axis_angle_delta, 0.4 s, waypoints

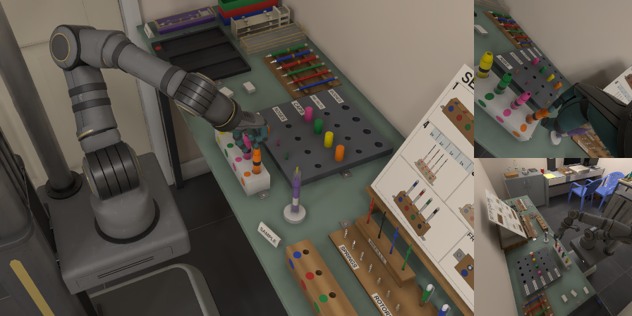R 345 -61 109, 1 0 -100, 100 1 1, 6, tips 13 26 105, 13 53 105, 5 36 62. Base. Camera 57 -767 872, 24 65 -72, 92 -38 -4

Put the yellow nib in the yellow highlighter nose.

position: 6.8 -1.5 -2.7; rotation: 0.30 0.95 -0.01 0.3; gripper: 0.6; thumb: 0.0 -0.1 -0.1; index: 0.0 -0.1 0.1; middle: 0.0 0.1 0.0
base: 0.0 0.0 0.0
